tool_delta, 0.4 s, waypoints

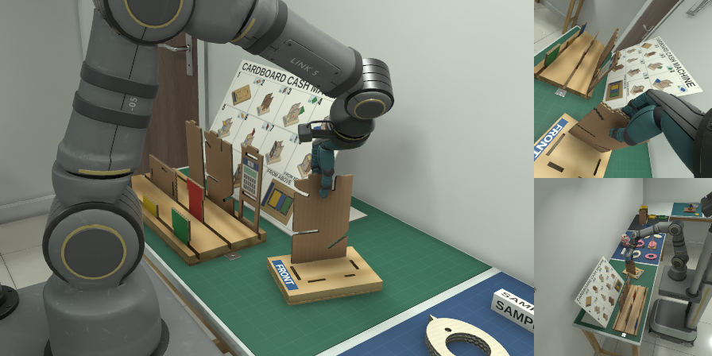R 98 340 789, -4 100 1, -17 -1 99, 15, tips 13 25 105, 16 52 105, 3 53 105. Base. Camera 473, 1 38 92, 100 -3 0

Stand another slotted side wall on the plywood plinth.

R500500486500500500503t500499500i501502500m500501500 B500500500
